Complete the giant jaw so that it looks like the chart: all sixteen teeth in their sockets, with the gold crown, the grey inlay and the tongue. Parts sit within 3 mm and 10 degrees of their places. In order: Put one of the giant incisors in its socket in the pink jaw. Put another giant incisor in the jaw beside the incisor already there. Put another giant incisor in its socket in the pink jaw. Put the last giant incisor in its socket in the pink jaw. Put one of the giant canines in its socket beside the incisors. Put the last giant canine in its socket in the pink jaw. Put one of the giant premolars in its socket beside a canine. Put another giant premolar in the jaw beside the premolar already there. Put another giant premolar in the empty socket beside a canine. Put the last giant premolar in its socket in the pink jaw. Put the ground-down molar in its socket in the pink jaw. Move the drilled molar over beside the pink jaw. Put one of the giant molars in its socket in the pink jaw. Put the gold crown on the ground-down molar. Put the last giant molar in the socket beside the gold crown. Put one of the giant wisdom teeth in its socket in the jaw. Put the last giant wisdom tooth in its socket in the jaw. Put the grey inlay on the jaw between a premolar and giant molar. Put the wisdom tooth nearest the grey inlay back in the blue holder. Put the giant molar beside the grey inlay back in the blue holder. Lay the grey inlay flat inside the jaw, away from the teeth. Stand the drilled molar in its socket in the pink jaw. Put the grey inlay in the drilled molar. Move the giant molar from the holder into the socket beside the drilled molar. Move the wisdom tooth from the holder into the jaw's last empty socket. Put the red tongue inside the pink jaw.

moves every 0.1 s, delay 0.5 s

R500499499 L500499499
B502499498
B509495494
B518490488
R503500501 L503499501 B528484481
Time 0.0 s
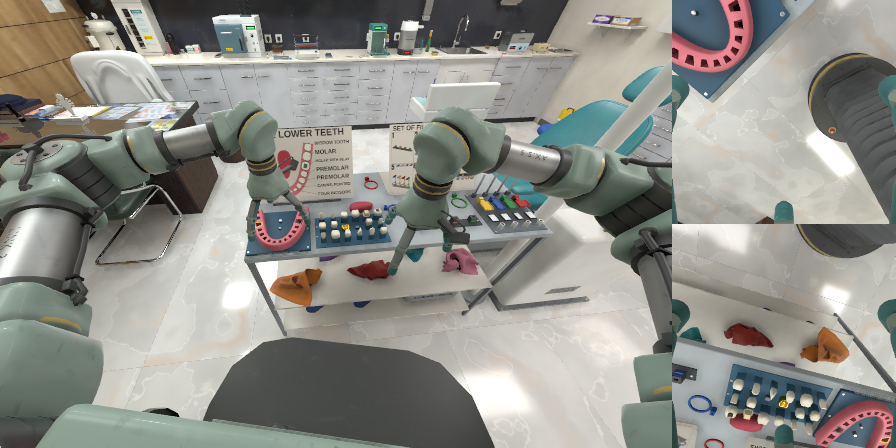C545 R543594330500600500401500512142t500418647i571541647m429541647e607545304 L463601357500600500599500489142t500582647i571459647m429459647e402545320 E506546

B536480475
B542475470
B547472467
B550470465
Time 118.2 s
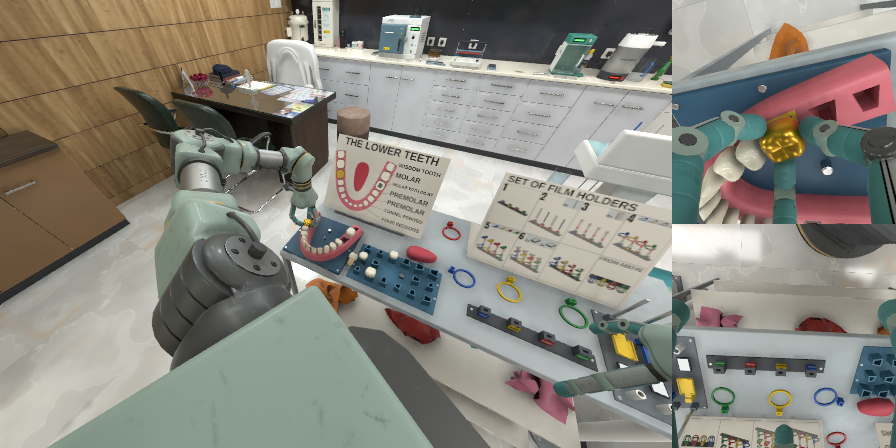C545 R603594265500600500443500582142t500418647i571541647m429541647e627545200 L475645398501600492519507598032t500522645i521488646m478488646e429556357 E554546

L556496445502524499500i501499501m499500501
L557498444502524499500i501500500m499500500
L556498444502525499500e534523514
L557498444502525499500e542525515
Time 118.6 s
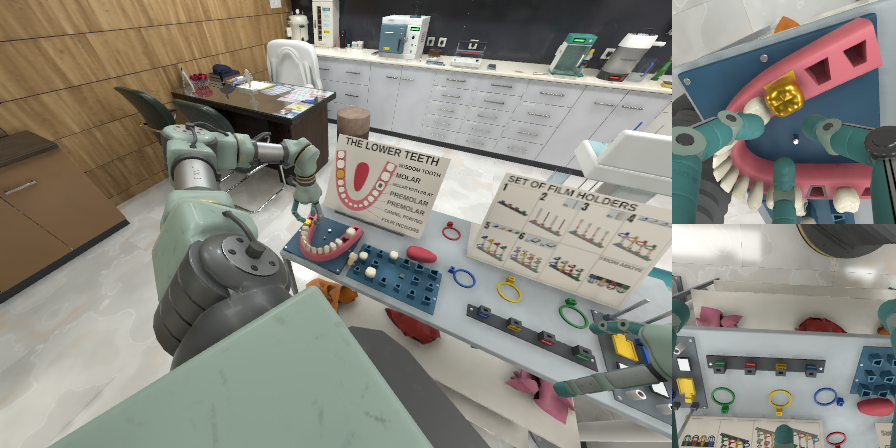C545 R603594265500600500443500582142t500418647i571541647m429541647e627545200 L481637393501600493527506596035t500524646i522487646m477487646e428553356 E554546

L556498444502525499500e548525515
L556500445502524500500e555525515
L554504447502523500500e558527512
L548512453502521500500
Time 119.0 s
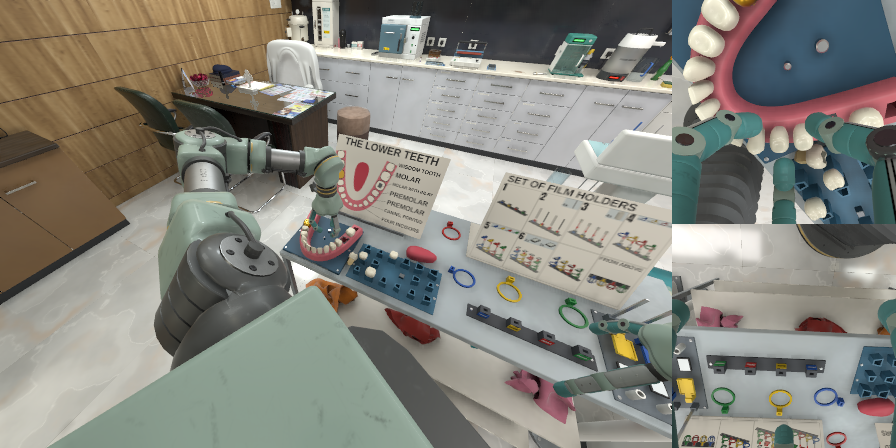C545 R603594266500600500443500582142t500418647i571541647m429541647e627545200 L497635377500600496550504586038t500527647i523486647m476487647e432557358 E554546

L536524464502516500500
L523534476501511500500
L511536487
L504531494
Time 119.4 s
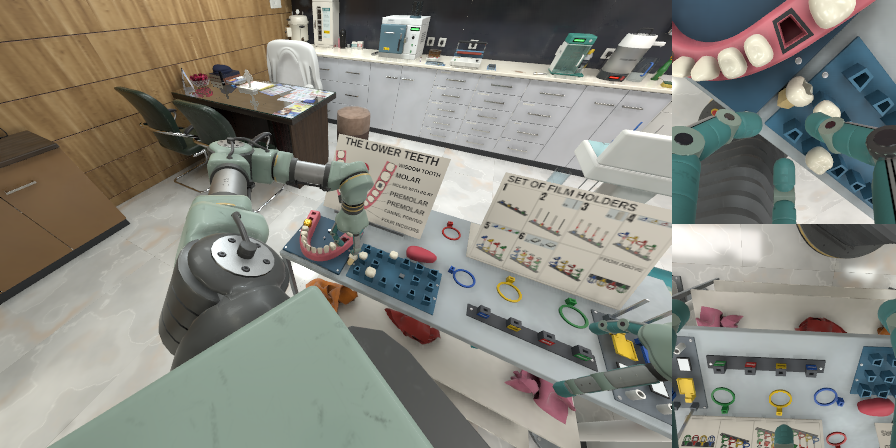C545 R603594266500600500443500582142t500418647i571541647m429541647e627545200 L515635360500600498571501570038t500527647i524486646m476487646e445565363 E554546

L500520497
hold
hold
L500499499
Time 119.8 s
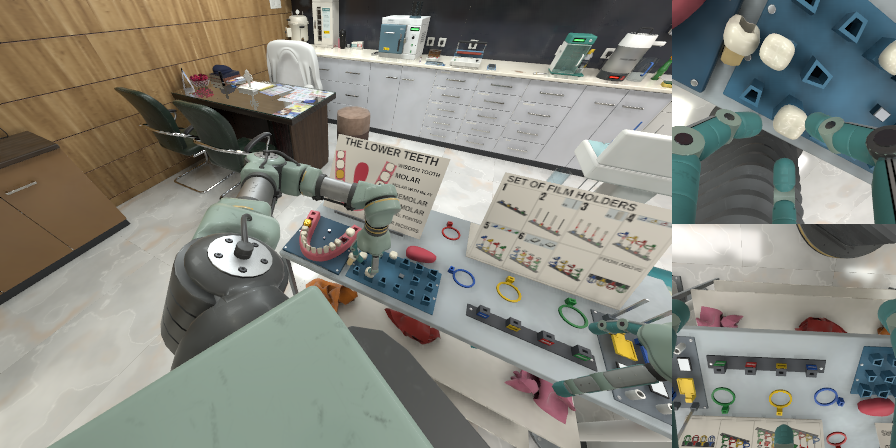C545 R603595266500600500443500582142t500418647i571541647m429541647e626545200 L527641348499600500584501555038t500527647i524486646m476487646e460573365 E554546

hold
hold
hold
Lt500498500i499501500m501500500
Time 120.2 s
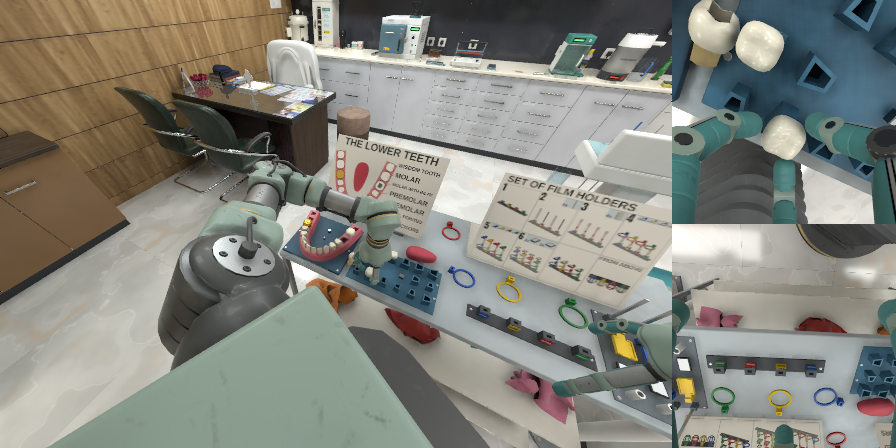C545 R603595266500600500443500582142t500418647i571541647m429541647e626545200 L529649346500600500585500553038t500527647i524486646m476487646e462577363 E554546

Lt500495500i496502500m504502500
hold
Lt500495500i496502500m504502500
Lt500495500i496502500m504502500
Lt500500499i500501500m504502500
Lt500496498i495503498m504502498
Lt500492496i490506495m509505495
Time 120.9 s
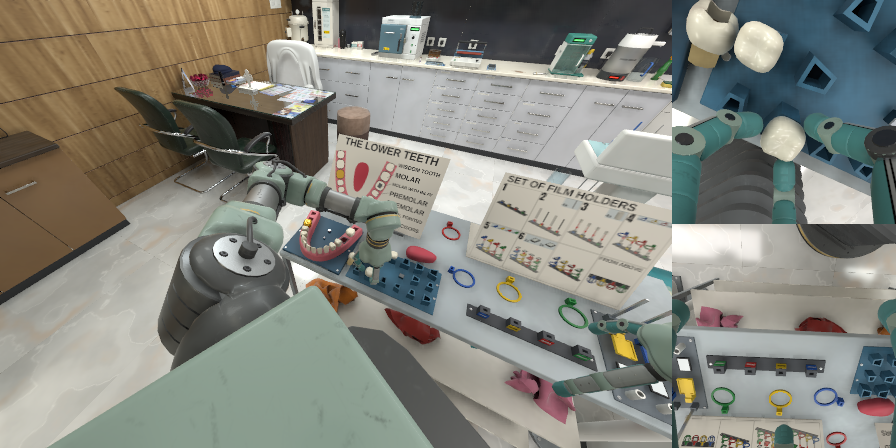C545 R603595266500600500443500582142t500418647i571541647m429541647e626545200 L529649346500600500585500553035t500525647i523487646m477487646e462578363 E554546

Lt500490496i488507494m510506495
L500485499t500492497i490506495m508505496
L499467499
L491453509500506499500i491505496
L479449522500516500500
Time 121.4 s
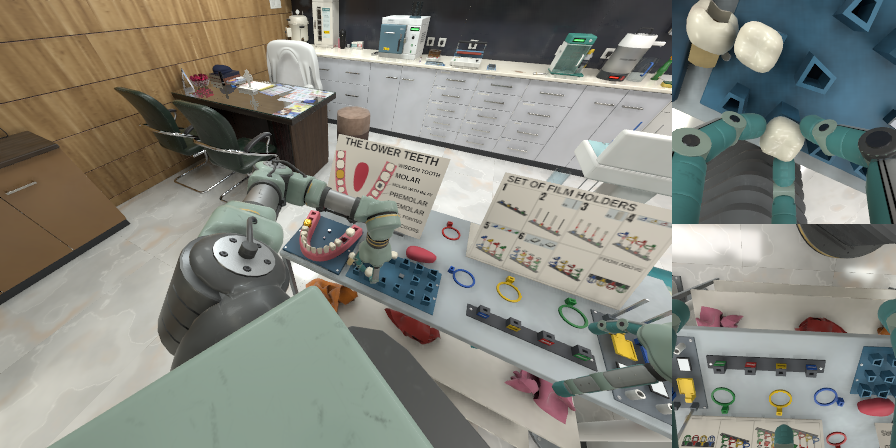C545 R603595266500600500443500582142t500418647i571541647m429541647e626545200 L529649346500600500585500553029t500522647i521488647m481489647e462577363 E554546

L465460537500526500500
L455475548500533500500
L450489554500536500500t500492497i490506496m510505496
L448496557500538500500t500491496i489507495m511506495
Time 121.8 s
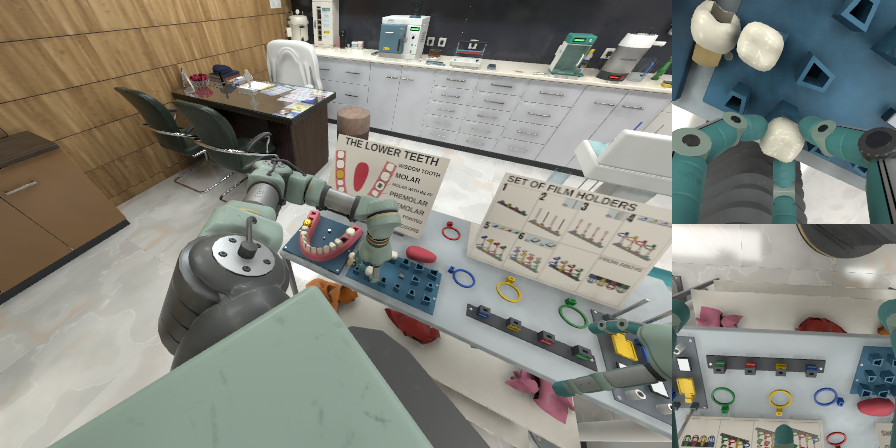C545 R603595266500600500443500582142t500418647i571541647m429541647e626545200 L529647346500600500585500553028t500521646i519489646m481489646e462576364 E554546

L448498558501538500500t500490496i487508494m512507494
L448498558501539500500
L448498558501539500500
L448498558501539500500
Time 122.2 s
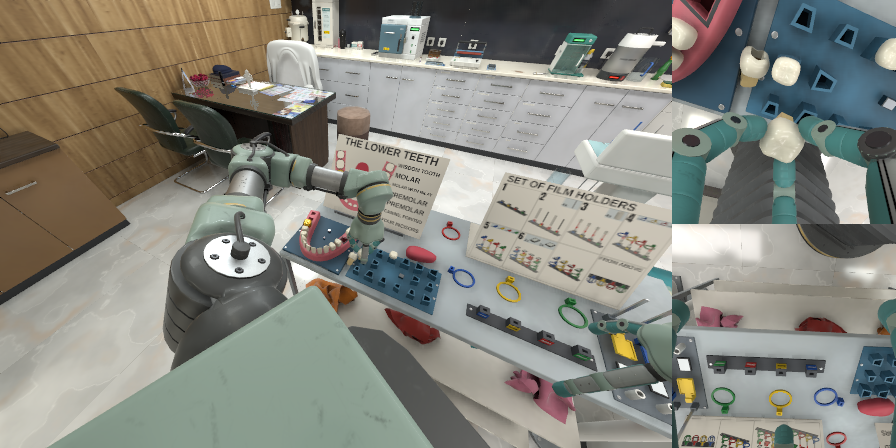C545 R603595266500600500443500582142t500418647i571541647m429541647e626545200 L521634356500600500594500534028t500521646i519488646m481489646e451565365 E554546

L448498557501539500500
L449498556501538500500
L453502551501535500500
L459506545500531500500
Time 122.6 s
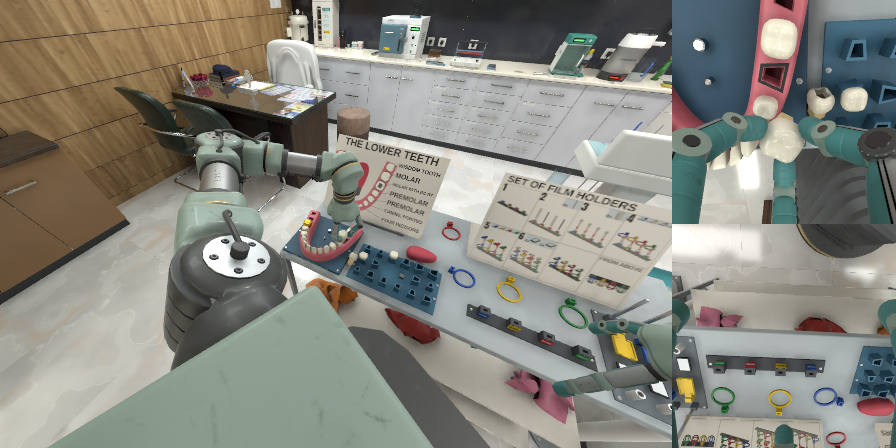C545 R603595266500600500443500582142t500418647i571541647m429541647e627545200 L505633374500600500600500495027t500521646i519489646m481490646e438558361 E554546

L468513534500524500500
L478519523500517500500
L488518512501510500500
hold
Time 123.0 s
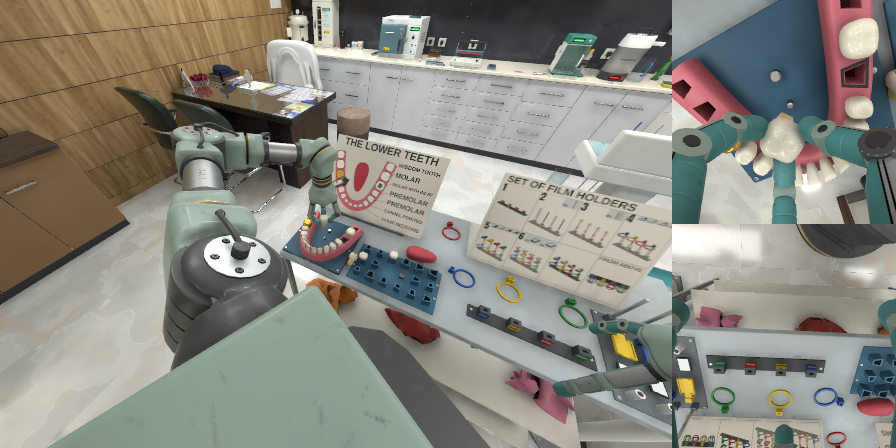C545 R603595266500600500443500582142t500418647i571541647m429541647e627545200 L490633392500600500589500455027t500521646i519489646m481490646e430554358 E554546

hold
hold
hold
L500500498500502500500
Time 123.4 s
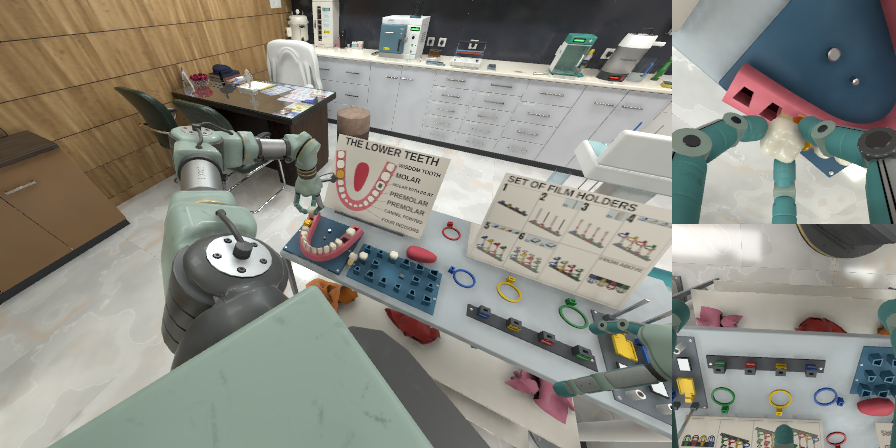C545 R603595265500600500443500582142t500418647i571541647m429541647e627546200 L479637404501600499573499432027t500521646i519489646m481490646e430555357 E554546

L500503498500504500500
L501507498
L500510498
L500512498
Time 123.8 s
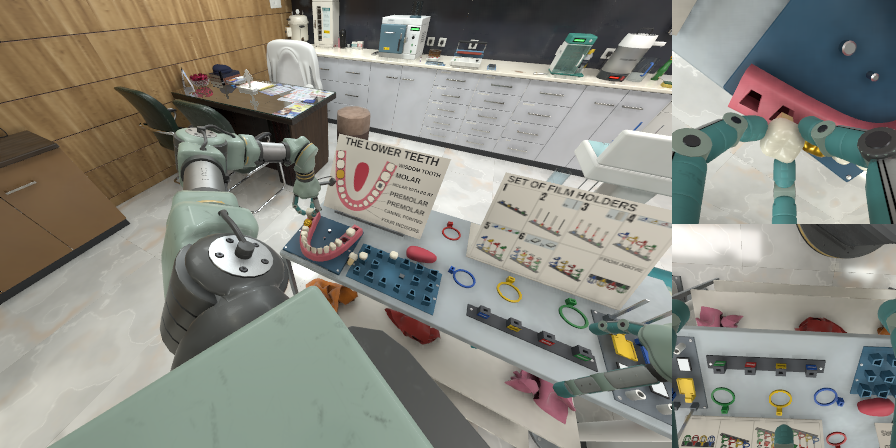C545 R603595265500600500443500582142t500418647i571541647m429541647e627546200 L477640406500600500570500428027t500521646i519489646m481490646e431555358 E554546

L500513498i488509494m513506494
L500511498
L500509499
hold
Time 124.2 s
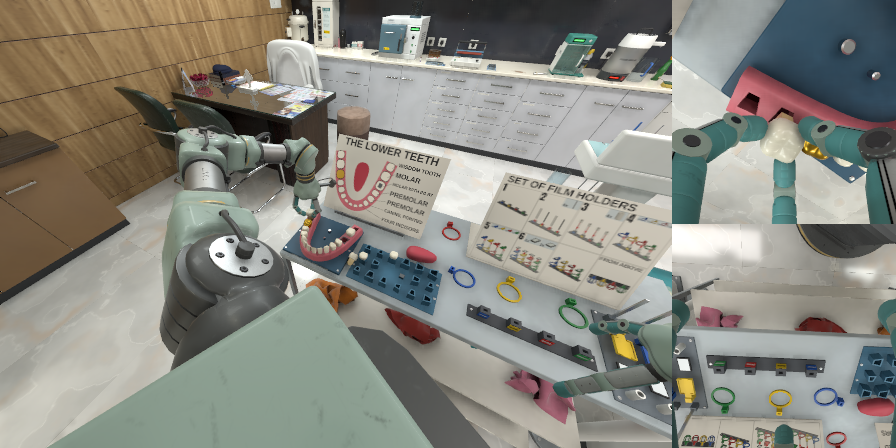C545 R603595265500600500443500582142t500418647i571541647m429541647e627546200 L477641406500600500568500426027t500521646i519489646m481490646e431556358 E554546

hold
hold
Lt500492497i490506496m509505496
L500498499t500497499i497502499m503502499
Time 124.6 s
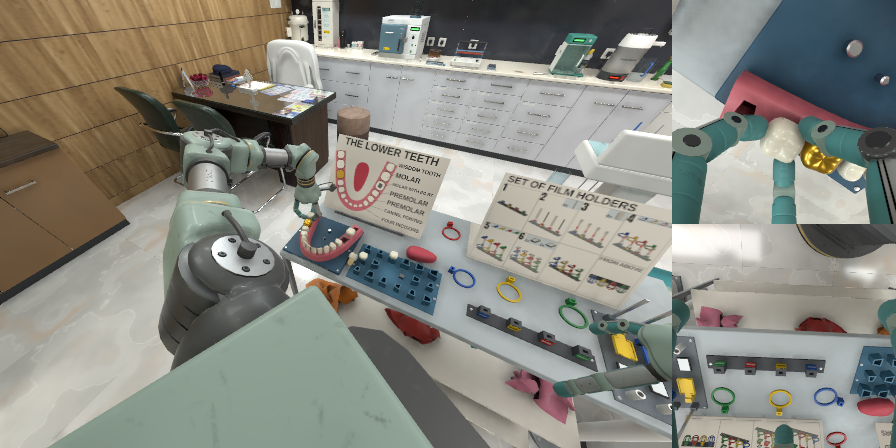C545 R603595265500600500443500582142t500418647i571541647m429541647e627545200 L477646406500600500567500426027t500521646i519489646m481489646e432557358 E554546

L500497499t500501500i501500500m499500500
L500493498t500502500i502499500m498499500
L502481496500498500500t500503500i502499500m498498500
L506468493500493500500
L516464483500481500500t500502500m499499500
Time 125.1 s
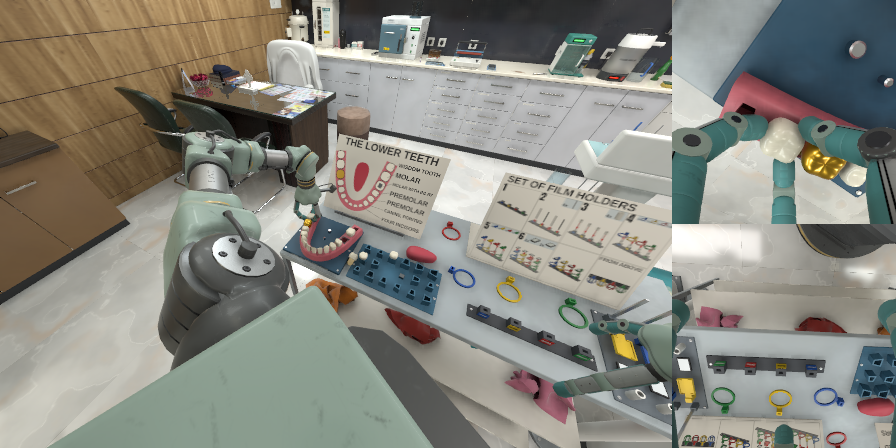C545 R603595265500600500443500582142t500418647i571541647m429541647e627546200 L477647406501600500567500426027t500521646i519489646m481489646e433558359 E554546

L527469473500468500500t500502500m499500500
L536479465500458500500i501499500
L541489462500453500500m499500500
L542495461499451500500t500501500
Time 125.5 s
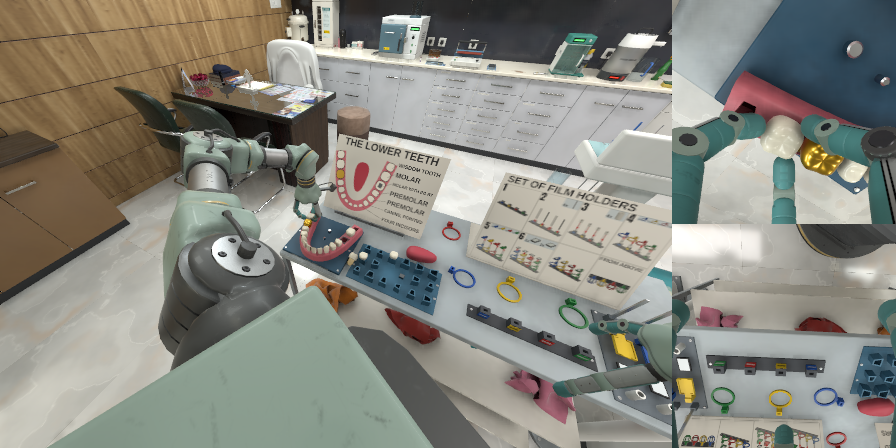C545 R603595265500600500443500582142t500418647i571541647m429541647e627545200 L478644406500600500568500427033t500524646i522488646m479488646e433558358 E554546

L542498460499450500500
L542498460500450500500
L542498459500450500500e524510510
L542498460500450500500
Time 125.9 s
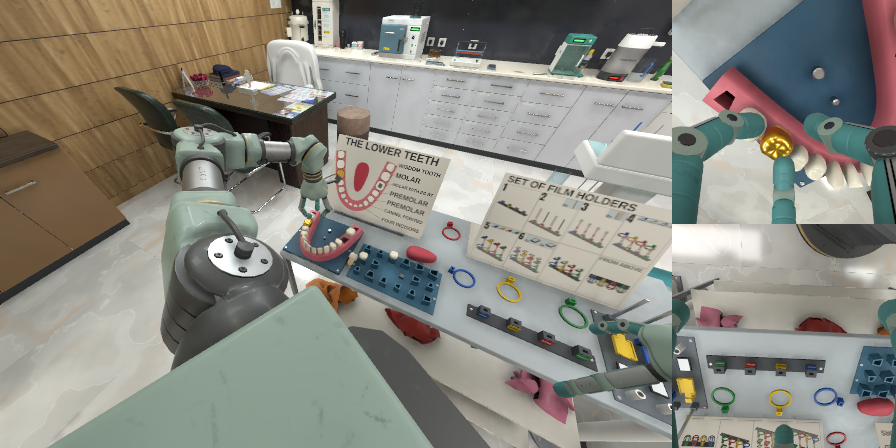C545 R603595265500600500443500582142t500418647i571541647m429541647e627546200 L486636398500600500588500452035t500526646i522487646m478487646e431555358 E554546

L542498460500450500500
L542498460500450500500
L542500460500451500500
L541505461500452500500
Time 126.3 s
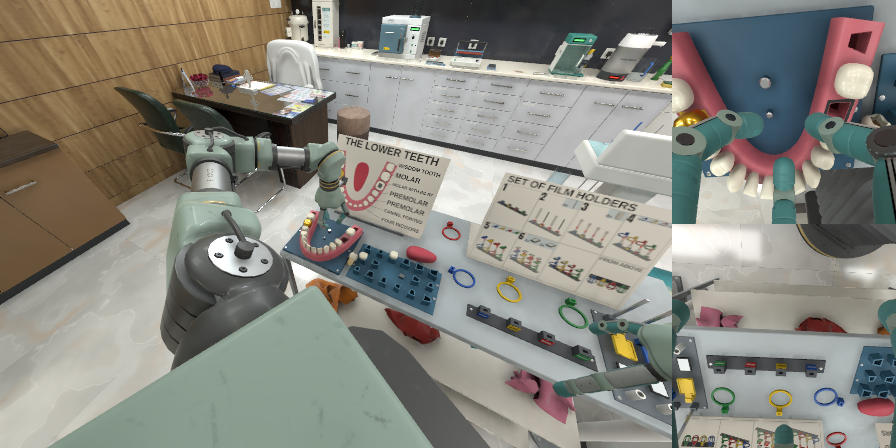C545 R603595265500600500443500582142t500418647i571541647m429541647e627546200 L499635387500600500600500502037t500527646i523487647m478487646e435557359 E554546

L538511463500455500500
L529522471500465500500
L520533480500476500500
L510537489500487500500
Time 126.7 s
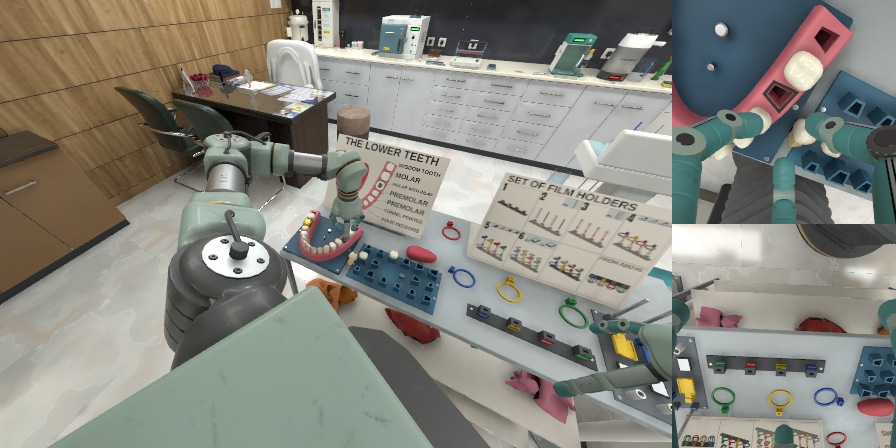C545 R603594265500600500443500582142t500418647i571541647m429541647e627545200 L512635375500600500585500552037t500527646i523487647m478487646e442560362 E554546

L504534494
L501522497
L500511498
hold
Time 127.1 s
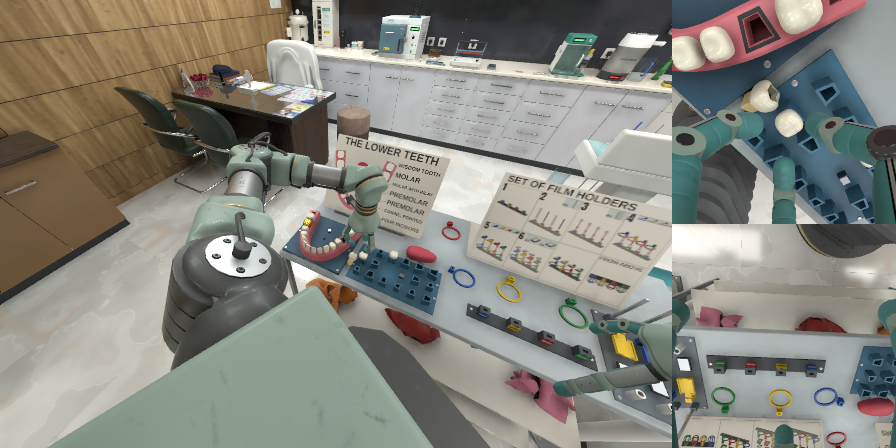C545 R603594266500600500443500582142t500418647i571541647m429541647e626545200 L523639364500600500554500584037t500527646i523487647m478487646e452567364 E554546

hold
hold
Li502499501
Lt500496500i498501501m503501501
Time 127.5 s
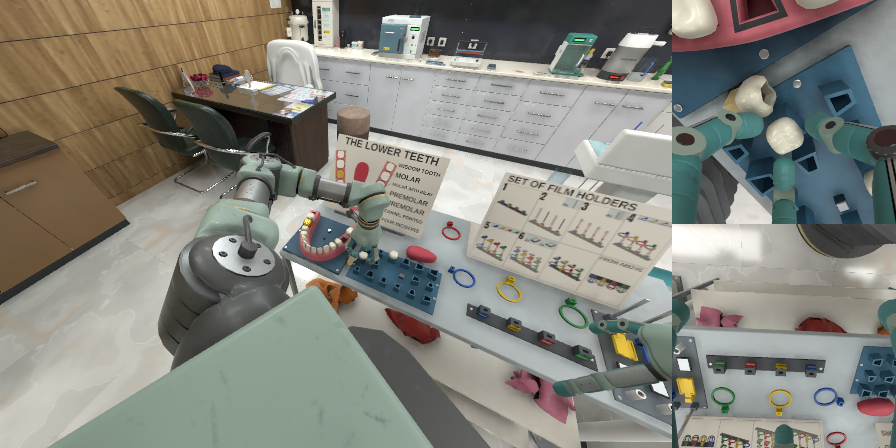C545 R603594266500600500443500582142t500418647i571541647m429541647e626545200 L525649362500600500547500588037t500527646i523487646m478487646e456573364 E554546

Li497502501m503502501
Lt500495500m504502500
Lt500495500i497503500m505503500
Lt500496500i496503500m505503500
Lt500501500i500501500
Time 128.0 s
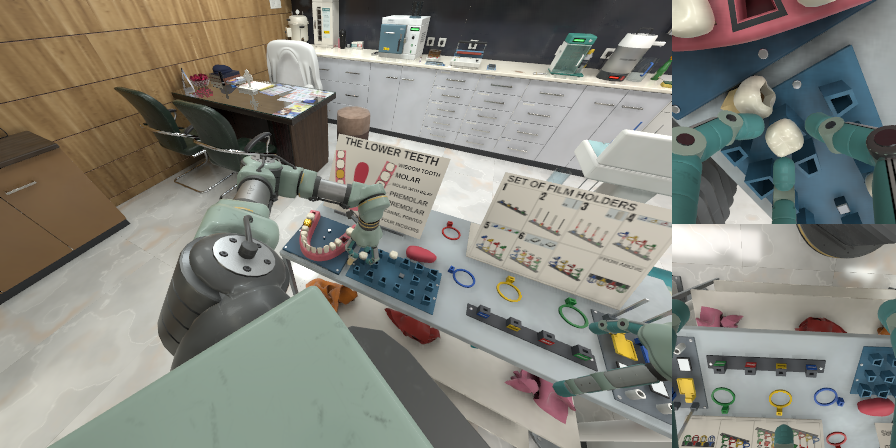C545 R603594266500600500443500582142t500418647i571541647m429541647e626545200 L525650363500600500547500588036t500527646i522487646m478487646e456574364 E554546

Lt500498499i497502499m503502498
Lt500493497i492505496m508505495
Lt500488495i487508493m512507493
Li486508493m513507493
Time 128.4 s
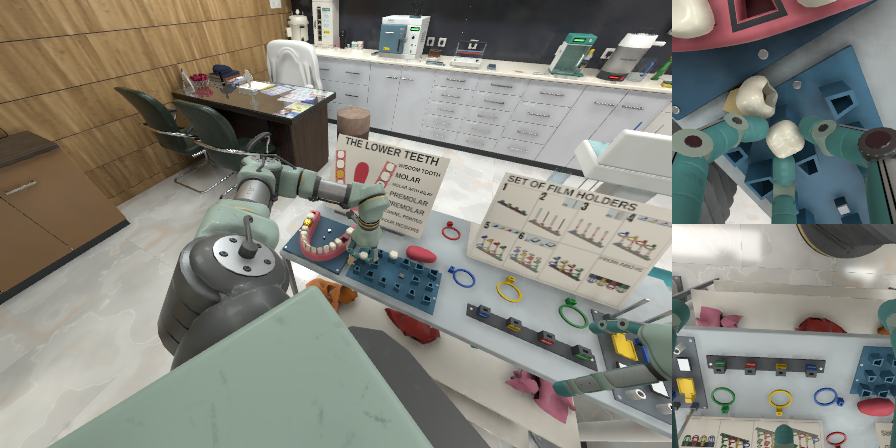C545 R603594266500600500443500582142t500418647i571541647m429541647e626545200 L525650363500600500547500588026t500521647i518489647m482489647e456574364 E554546

L500496499m512507494
L500482499
L499465501
L497453516500503499500
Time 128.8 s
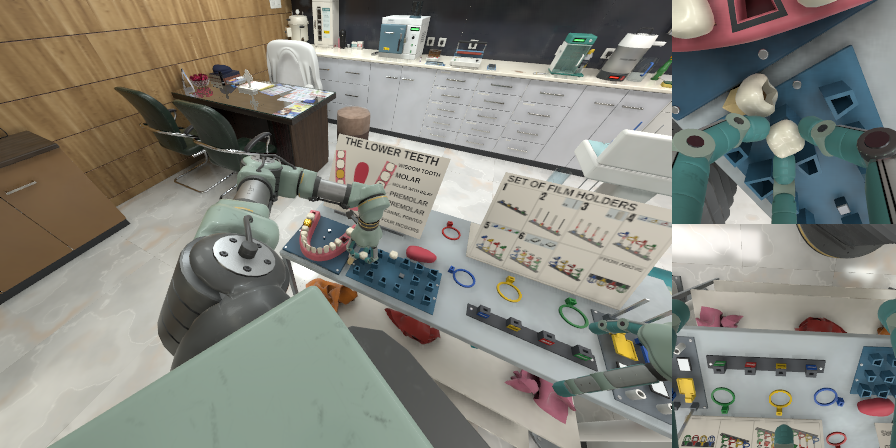C545 R603594266500600500443500582142t500418647i571541647m429541647e626545200 L525650363500600500547500588024t500520646i518490646m483491646e456574364 E554546

L494451533500506500500
L490463553500510500500
L489478563500513500500
L488495564500513500500
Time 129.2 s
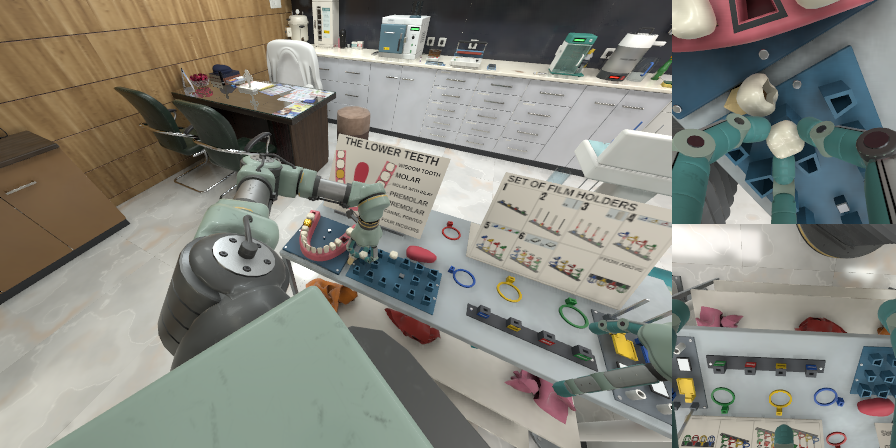C545 R603594266500600500443500582142t500418647i571541647m429541647e626545200 L525648363500600500547500588023t500520646i517490646m484491646e456574364 E554546

L490506556500512500500
L493515541
L495518525501505500500
L497515512
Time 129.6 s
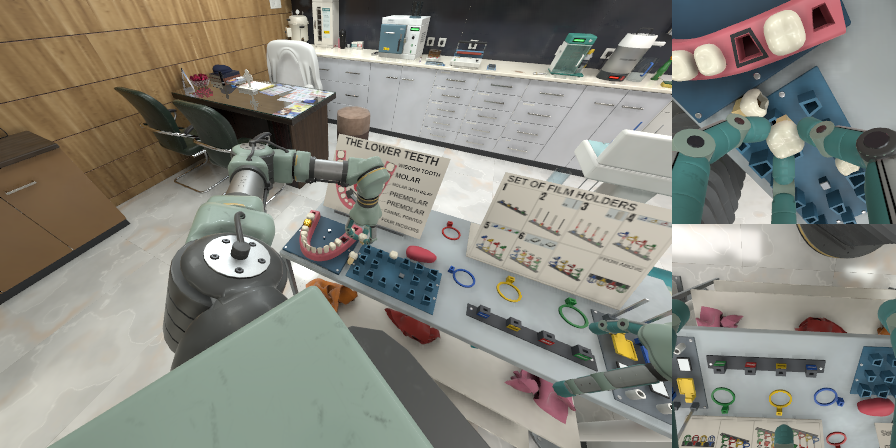C545 R603594266500600500443500582142t500418647i571541647m429541647e626545200 L523635373500600500553500585023t500520646i517490646m484491646e454567365 E554546

hold
L500502500501501500500
hold
hold
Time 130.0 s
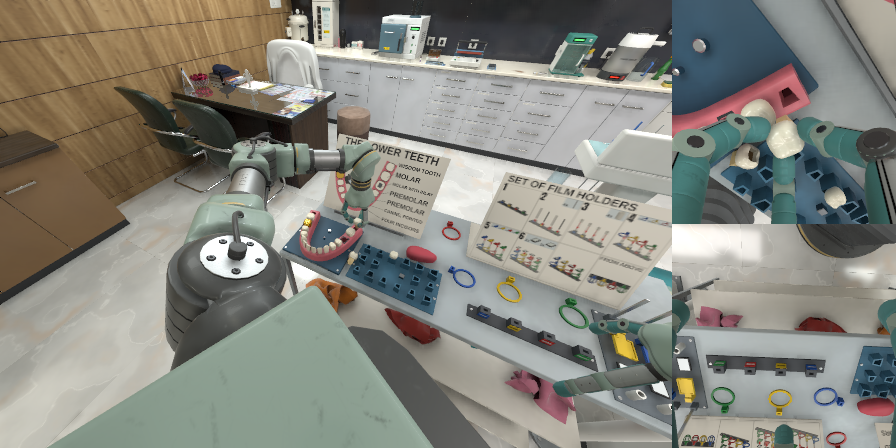C545 R603594265500600500443500582142t500418647i571541647m429541647e626545200 L520637390500600499562500578023t500520646i517490646m484491646e455565365 E554546

hold
L500500499501497502500
L500502499502494504500
L500506499502494504500
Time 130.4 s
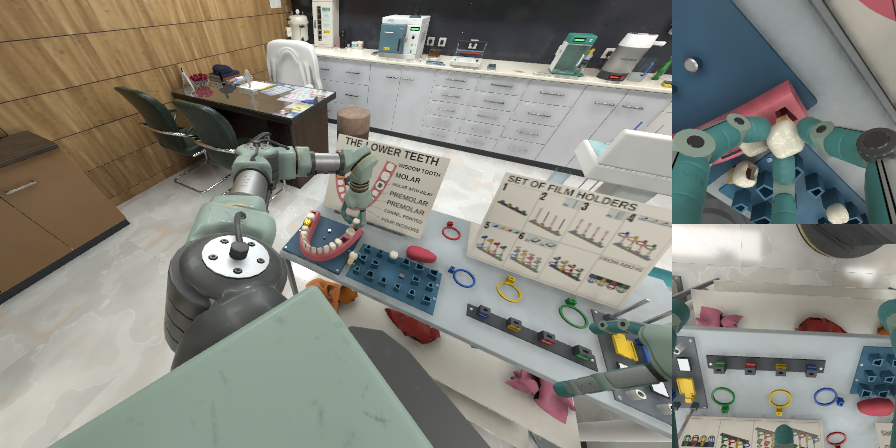C545 R603594265500600500443500582142t500418647i571541647m429541647e626545200 L520640392500600500564500577023t500520646i517490646m484491646e456567365 E554546

L500510499
L500513499
L500514498
L500512498
L499508499
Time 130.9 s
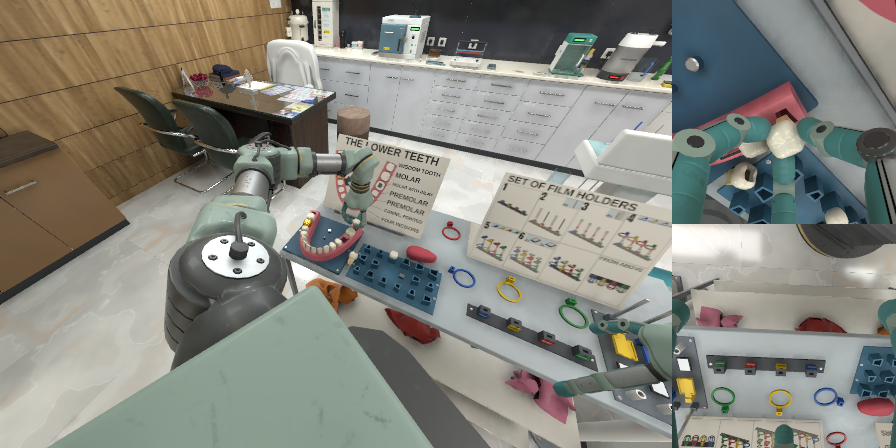C545 R603594265500600500443500582142t500418647i571541647m429541647e626545200 L520641392498600501561501579023t500520646i517490646m484491646e457567365 E554546

L499504499
hold
hold
hold
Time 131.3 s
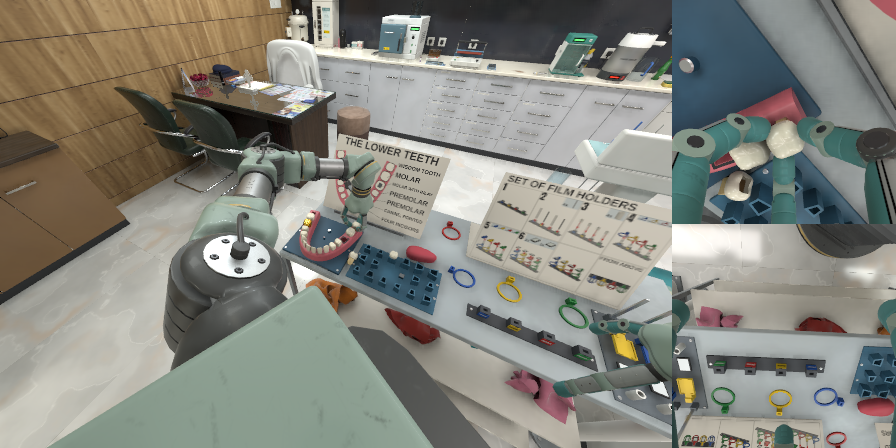C545 R603594265500600500443500582142t500418647i571541647m429541647e626545200 L520645393496600502559501580023t500520646i517490646m484491646e458569365 E554546

Lt500495498i493504497m506504497
L500498499t500500501i499500500m501500500
L500497499t500502500i501499500m499499500
L500493498t500503500i502499500m498499500
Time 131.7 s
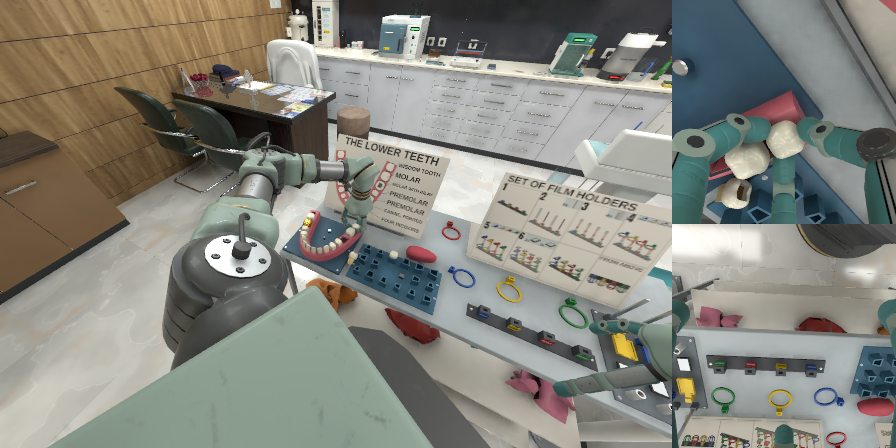C545 R603594265500600500443500582142t500418647i571541647m429541647e626545200 L520647393496600502559501580023t500520646i517490646m484490646e459570365 E554546

L501478497t500503499i502499499m498499499
L506462493500502500500m498499500
L521457479500507499500t500501500i502499500m497499500
L538462462499514499500
L552476447499519498500t500501501
L560488441498521498500
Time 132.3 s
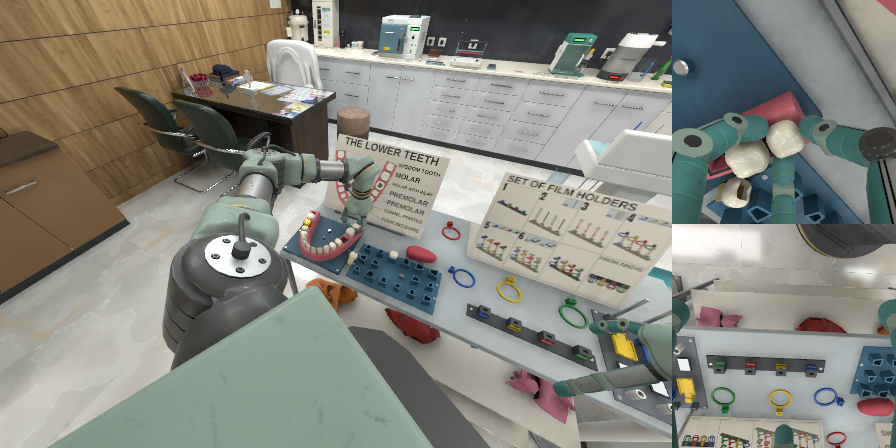C545 R603594265500600500443500582142t500418647i571541647m429541647e626545200 L520646393496600502559501580028t500522646i519489646m482489646e459570365 E554546

L561499440498521498500
L558510443498520498500m499499501
L544524455499516499500
L529537470500511499500
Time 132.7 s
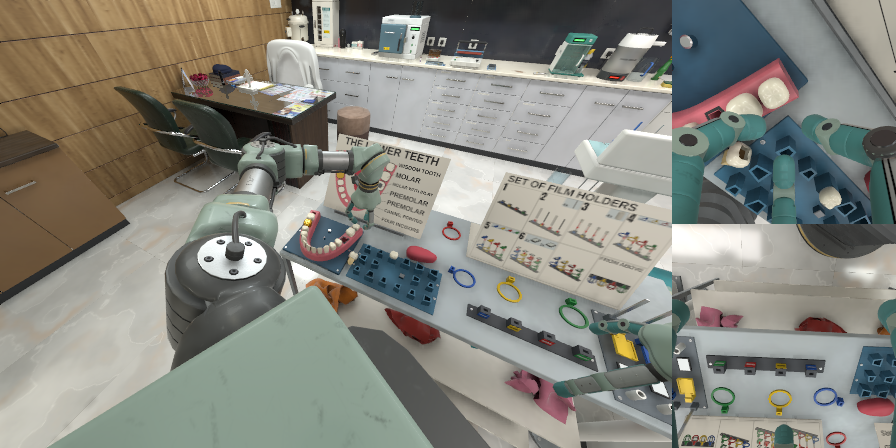C545 R603594265500600500443500582142t500418647i571541647m429541647e627545200 L527635386497600502566500575032t500524646i521488646m479488646e460566366 E554546

L513542484
L505539492
L501526497
hold
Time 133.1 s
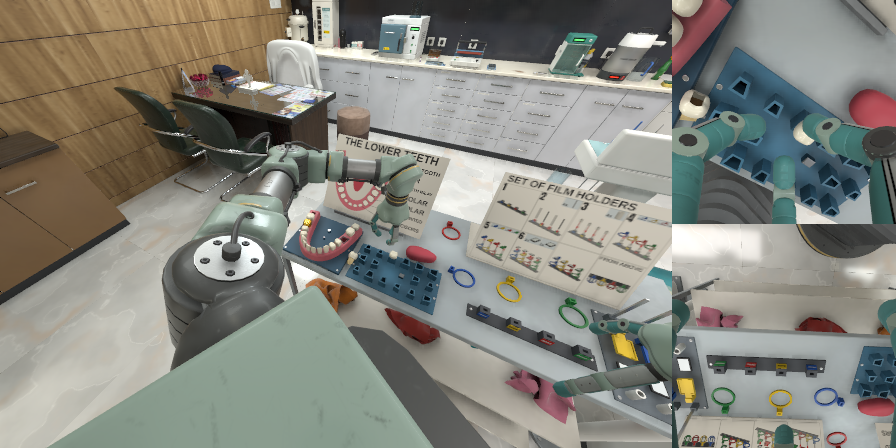C545 R603594266500600500443500582142t500418647i571541647m429541647e626545200 L545635369499600500581500559033t500525647i521488646m479488647e473568367 E554546

hold
hold
hold
Lt500495500i497502501m504503500
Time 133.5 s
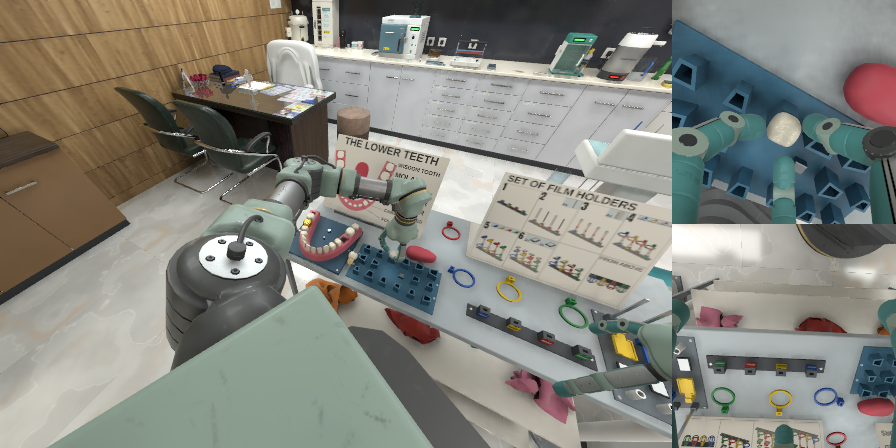C545 R602594265500600500443500582142t500418647i571541647m429541647e626545200 L550647363500600500585500553034t500525647i521488646m478487647e480575364 E554546

Lm505503500
Lt500494499i496503500m505503499
Lt500494500i495503500m506503500
Lt500499499i498501499m502501499
Lt500495498i493504497m507504497
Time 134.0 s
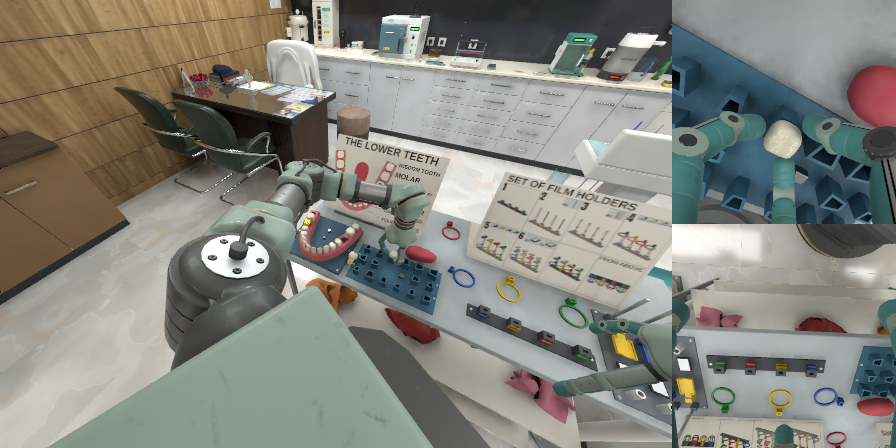C545 R602594266500600500443500582142t500418647i571541647m429541647e626545200 L550650363500600500585500553034t500525647i521488646m478487647e481578364 E554546

Lt500491495i488507493m512507493
Lt500489495i485509492m515508492
L499496499
L499481499i486508493m514508493
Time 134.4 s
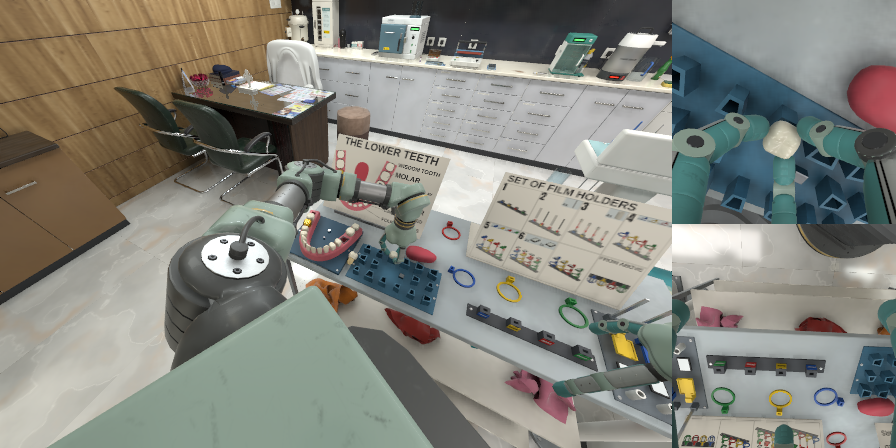C545 R602594265500600500443500582142t500418647i571541647m429541647e626545200 L550650363500600500585500553025t500519647i518489647m482490647e481578364 E554546

L497465500500501500500
L486453508500507500500i486507493
L471452518500515500500
L456464530500524500500
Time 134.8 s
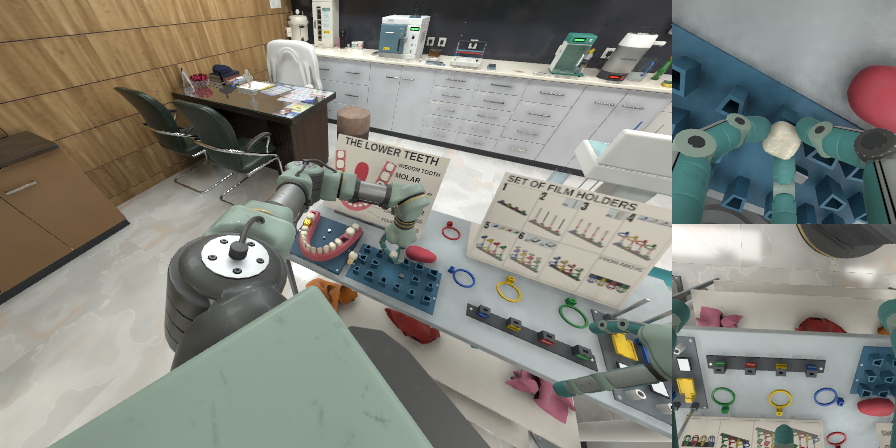C545 R602594265500600500443500582142t500418647i571541647m429541647e626545200 L550650363500600500585500553023t500519646i517490646m483490646e481578364 E554546

L445478537499530500500
L440491541499533500500
L438496542500534500500
L438498543500534500500
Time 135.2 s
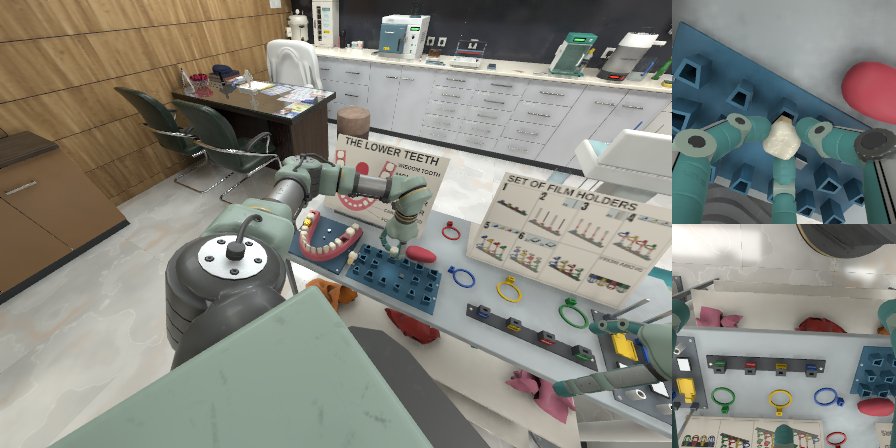C545 R602594265500600500443500582142t500418647i571541647m429541647e626545200 L549642364500600500585500552022t500519646i517490646m483491646e479573365 E554546

L438498543500534500500
L437498543500534500500
L437498542501535500500
L437498542501535500500
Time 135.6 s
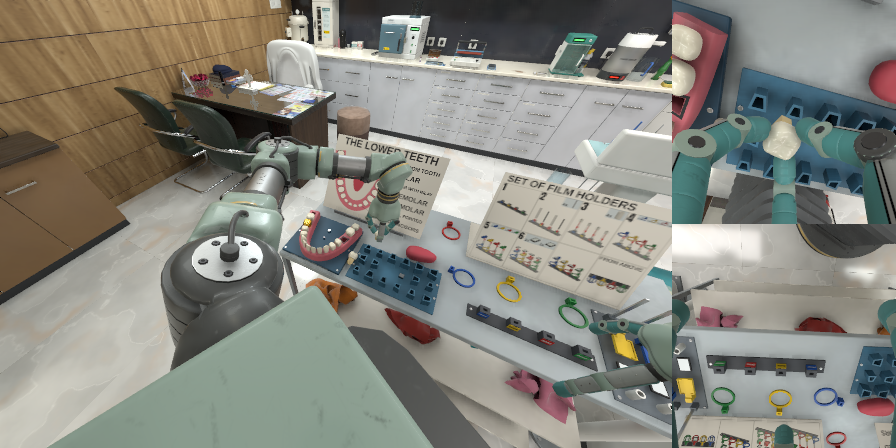C545 R602594265500600500443500582142t500418647i571541647m429541647e626545200 L535634374500600500596500526022t500519646i517490646m483491646e465565367 E554546

L437498542501535500500
L439499542500534500500
L441499540500533501500
L448503535501530501500
